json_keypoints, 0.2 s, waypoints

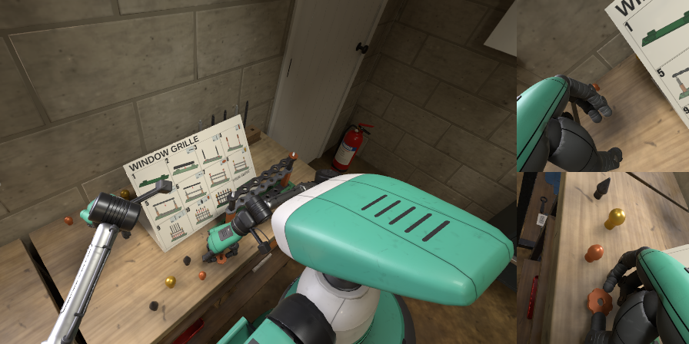R 369 42 20, -2 0 -100, 42 91 -1, 16, tips 17 25 107, 18 66 108, 6 45 64, -10 42 56, -22 42 51. L 523 235 213, 1 -2 -100, -100 1 -1, 39, tips 15 -20 124, 24 -74 126, 7 -74 125, -10 -40 66, -21 -39 59. Base. Camera 98 322 815, 41 -57 -71, -71 -69 15
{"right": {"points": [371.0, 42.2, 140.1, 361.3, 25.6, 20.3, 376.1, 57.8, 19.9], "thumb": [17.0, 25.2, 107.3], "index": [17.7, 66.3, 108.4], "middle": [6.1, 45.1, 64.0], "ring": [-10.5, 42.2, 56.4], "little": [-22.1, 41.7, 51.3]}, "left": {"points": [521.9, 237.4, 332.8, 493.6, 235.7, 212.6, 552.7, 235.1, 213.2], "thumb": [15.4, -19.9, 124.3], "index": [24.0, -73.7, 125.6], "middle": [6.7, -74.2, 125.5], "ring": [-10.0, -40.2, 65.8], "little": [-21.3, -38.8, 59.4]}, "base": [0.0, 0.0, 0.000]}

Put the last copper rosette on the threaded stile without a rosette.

{"right": {"points": [357.2, 23.9, 176.5, 346.0, 9.5, 57.5, 356.3, 26.8, 56.1], "thumb": [18.0, 37.2, 102.3], "index": [19.7, 53.7, 102.8], "middle": [6.1, 45.2, 63.0], "ring": [-10.5, 43.2, 55.4], "little": [-21.6, 41.3, 51.9]}, "left": {"points": [521.4, 237.0, 333.1, 492.9, 235.4, 212.8, 552.4, 234.8, 213.5], "thumb": [15.4, -20.0, 124.3], "index": [24.2, -74.2, 125.6], "ring": [-10.4, -40.6, 65.1], "little": [-20.8, -38.5, 58.6]}, "base": [0.1, 0.0, 0.000]}
